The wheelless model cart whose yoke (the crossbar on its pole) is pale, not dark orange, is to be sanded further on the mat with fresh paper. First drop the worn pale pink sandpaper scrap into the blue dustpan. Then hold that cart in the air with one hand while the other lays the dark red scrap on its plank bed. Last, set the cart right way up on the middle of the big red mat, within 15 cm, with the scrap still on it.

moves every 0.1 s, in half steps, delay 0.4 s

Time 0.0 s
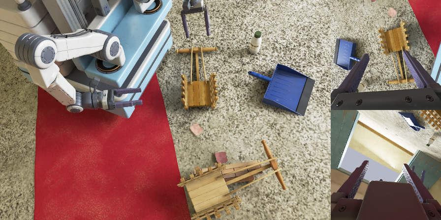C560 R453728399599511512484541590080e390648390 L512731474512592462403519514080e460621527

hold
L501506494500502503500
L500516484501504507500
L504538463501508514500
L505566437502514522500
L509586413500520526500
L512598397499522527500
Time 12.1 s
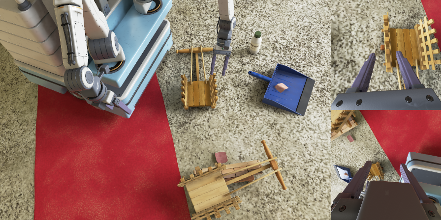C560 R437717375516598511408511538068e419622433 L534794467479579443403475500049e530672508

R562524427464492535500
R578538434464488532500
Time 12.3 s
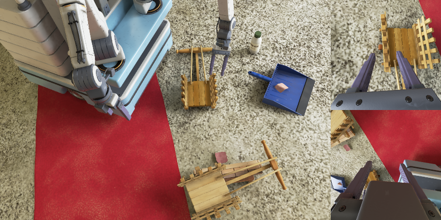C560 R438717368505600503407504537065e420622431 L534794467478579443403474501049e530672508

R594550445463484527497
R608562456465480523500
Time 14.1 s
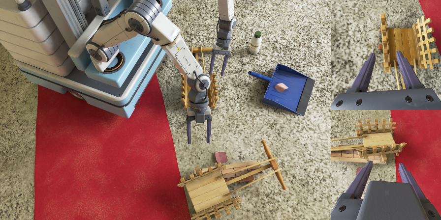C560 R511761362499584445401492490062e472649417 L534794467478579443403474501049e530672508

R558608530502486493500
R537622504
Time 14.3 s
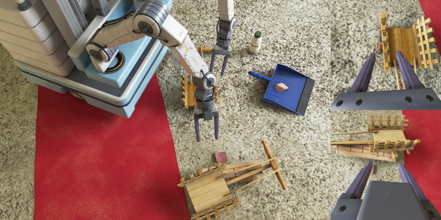C560 R519767368506583445402495482062e477654419 L534794467478579443403474501049e530672508

R520632486
R512636477
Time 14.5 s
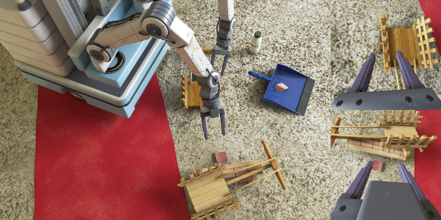C560 R527773373511583446403498476062e482659421 L534794467478579443403474501049e530672508

R507620477
R506592482
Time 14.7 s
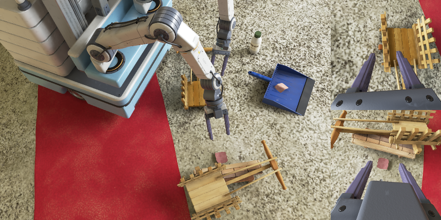C560 R530782374514583446404499474062e486666421 L534794467478579443403474501049e530672508

R503558487
hold
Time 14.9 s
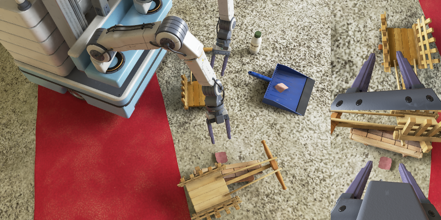C560 R531793372514583447404500473062e490675418 L534794467478579443403474501049e530672508

hold
hold
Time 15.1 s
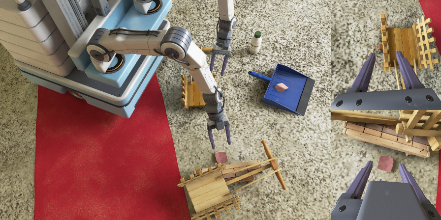C560 R532802371514583447404500473062e492683417 L534794467478579443403474501049e530672508

R500500500
hold
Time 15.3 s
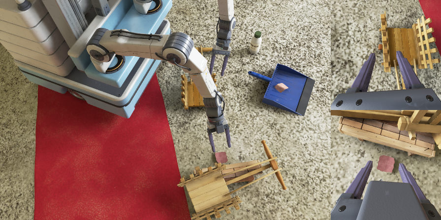C560 R532805370515583447404500473062e492686416 L534794467478579443403474501049e530672508

hold
hold
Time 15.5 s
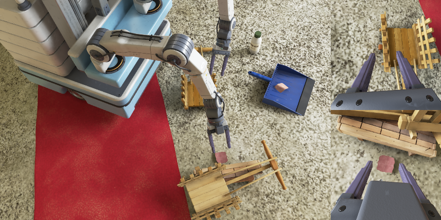C560 R532806370515583447404500473062e492687416 L534794467478579443403474501049e530672508

hold
L500500503
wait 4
R500506497500500500503 L499504498
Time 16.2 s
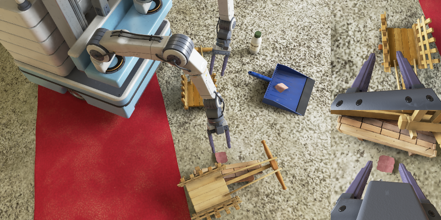C560 R532806370515583447404500473062e492687416 L534794467478579443403474501049e530672508

R501514494500500500505 L496512495
R501534486 L491530492
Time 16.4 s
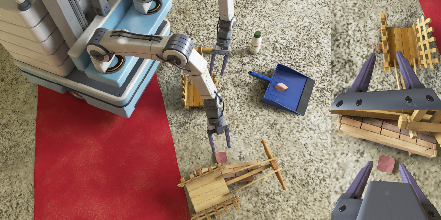C560 R532806370515583447404500473062e492687416 L534794467478579443403474501049e530672508

R504552479 L487548490
R504564476 L483562488
R504566476 L483564485
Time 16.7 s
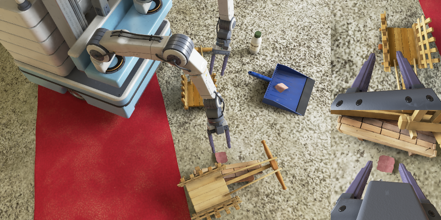C560 R532806370515583447404500473067e493687416 L534794467478579443403474501049e530673508

R503556482 L484558487
R501546486 L487548487
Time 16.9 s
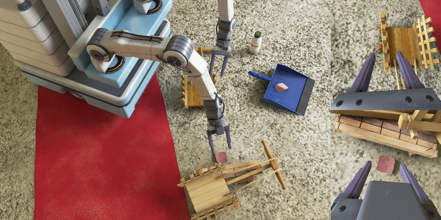C560 R532808369515583447404500473067e493691415 L533796466478579443403475501049e531675507

R504530492 L491534492
R502518496 L493522495
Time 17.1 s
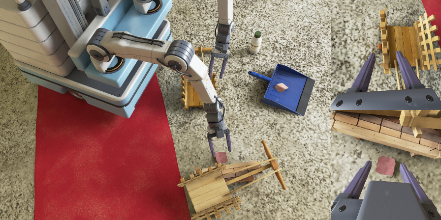C560 R533813367515583447404500473067e493696413 L532801465478579443403474501049e532680505

R502510499
hold
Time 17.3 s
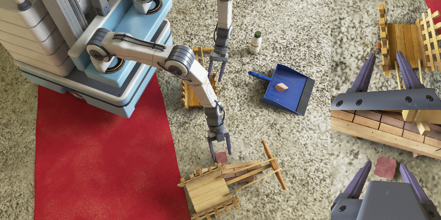C560 R533818365515583447404500473067e493700412 L531806464478579443403474501049e533684504

hold
R502506499500500500464 L500500500500500500460
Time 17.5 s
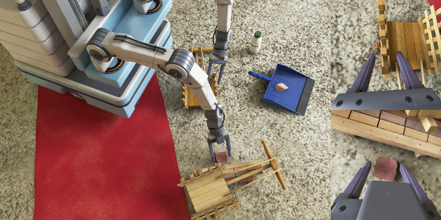C560 R533820365515583447404500473067e493702412 L530809464478579443403474501049e533686503

L500500500500500500460
L500500500500500500463
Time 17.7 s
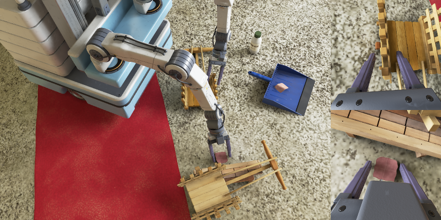C560 R533820365515583447404500473067e493702412 L530809463478579443403474501049e533686503

R499506498
hold
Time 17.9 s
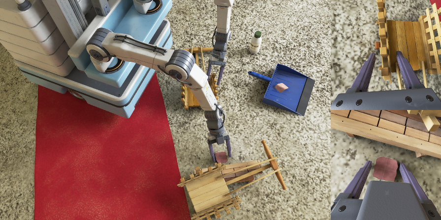C560 R533820365515583447404500473067e493702412 L530810463478579443403475501049e533686503

hold
hold
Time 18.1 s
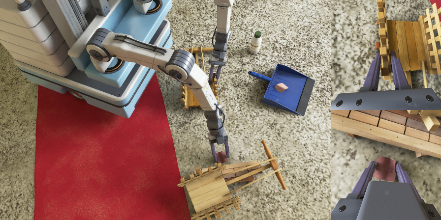C560 R533820365515583447404500473031e493702412 L529810463478579443403474501016e533687503

R497498500500500500503 L502494499
R497484503 L502484499
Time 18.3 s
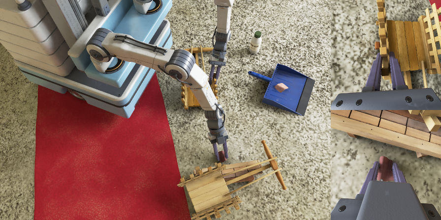C560 R533820365515583447404500473031e493702412 L529810463478579443403474501016e533687503

R493454508 L505464496
R496418514 L507442489500498500500
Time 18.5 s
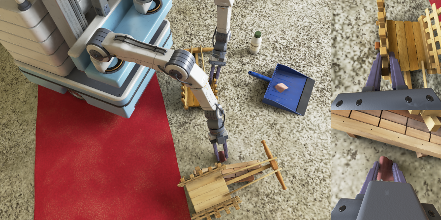C560 R533820365515583446404500473031e493702412 L529810463478579443404474501016e533687503

R497396518 L519424466501494502500
R495384519501496502500 L530414442500490503500
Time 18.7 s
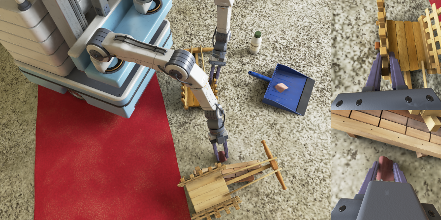C560 R533820365515583447404500473035e493702412 L530809463479579443403475501016e533686503

R498382520505488503500 L544410418500488503500
R501382517508478504500 L550410403498486501500
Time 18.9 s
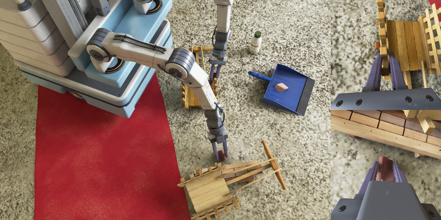C560 R533815366515583446404500473035e493697413 L530806463479579443403475501016e532683503

R508384517511468504500 L553412393498484501500
R513386513513460503500 L550416387498482501500
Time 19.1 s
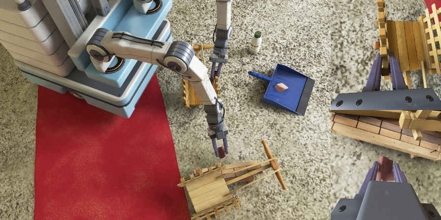C560 R533807367515583447404500473035e492688414 L532799459480580443403475499016e530677501

R519390513510454500500 L550420380498482501500
R520394512507452497500 L547426377500482500500
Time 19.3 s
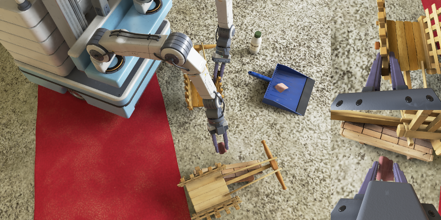C560 R533797369517584449405500468035e490679415 L536792452482580442403475495016e526672498

R520400512505450496500 L545432371500482500500
R520406512503450495500 L541440369498482501500
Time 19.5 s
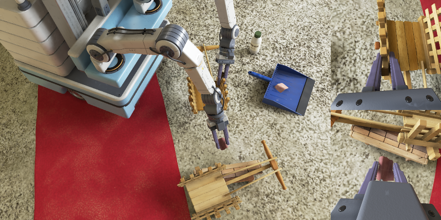C560 R533788370521586453409500459035e486670415 L540786444485579441404475491016e523668495

R517412515501450494500 L538450366498480501500
R514420517499450493500 L532460371498482501500
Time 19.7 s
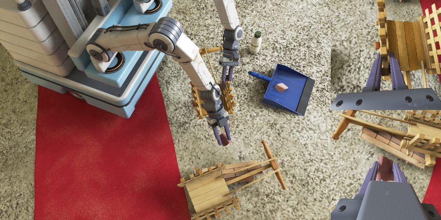C560 R535780371527587459415502448035e482663414 L544780434488580441404475486016e519666491

R509426521498450491500 L524472393498484501500
R505434522497452493500 L515482423
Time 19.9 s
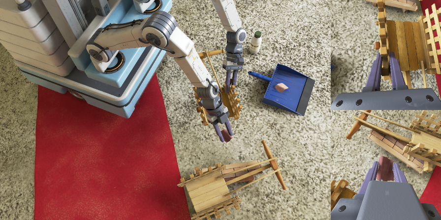C560 R537772372533587464423503437035e478657414 L547775424491580440405475481016e517666487

R500442526497452493500 L509490457
R494448528497452493500
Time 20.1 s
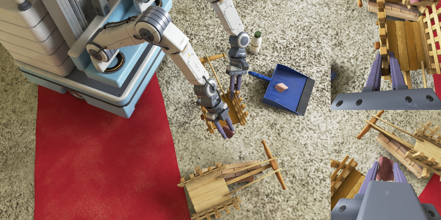C560 R538766373540586469432505427035e474652414 L550772414494580440406475476016e514667483

R491454530495450491500 L502498493498498501500
R486460534495450491500
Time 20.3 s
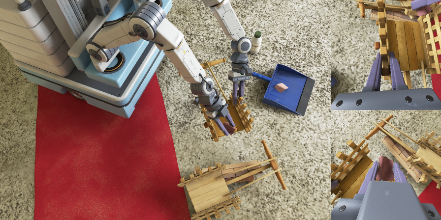C560 R539760375545585474443505418035e470648414 L552770406496580440407475473016e513669480

R483466537492450491500 L500498500
R480472539492452491500 L498498501500500503500
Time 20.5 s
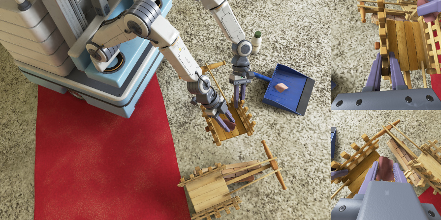C560 R538756377550584479454505412035e467646414 L552770404497580439407475473016e513670479

R477476542493454488500
R480486542493456488500
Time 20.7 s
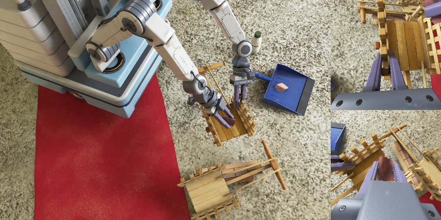C560 R537753379554583485466505406035e464643414 L552770404497579439407475472016e513671479

R488512533494464489500
R500540526494474492500
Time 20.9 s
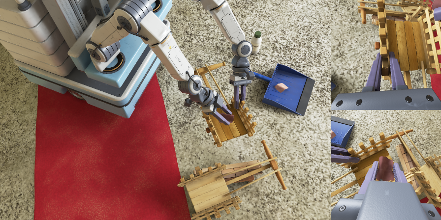C560 R536750382558581491479504402035e461641414 L552770404497579439407475472016e513671479

R507554515496484495500
R511548507
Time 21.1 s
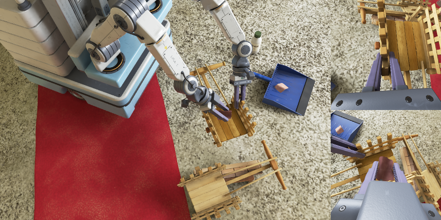C560 R534749385561579496491502400035e459640414 L552770404497579439407475472016e513671479

R507532502
hold
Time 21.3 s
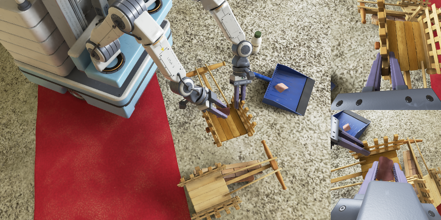C560 R534751388563577501500501400035e460641413 L552770404497579439407475472016e513671479

hold
hold
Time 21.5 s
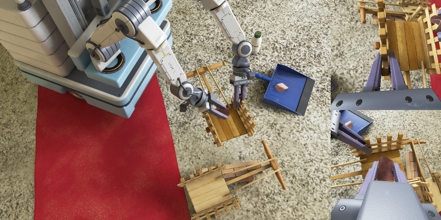C560 R535755389564577502503500400035e463644411 L552770404497579439407475472016e513671479

hold
R502506499
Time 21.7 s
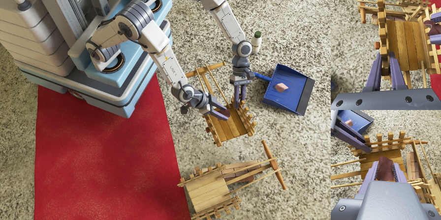C560 R535757389564577502503500400035e464645410 L552770404497579439407475472016e513671479

R504514499
R510532500
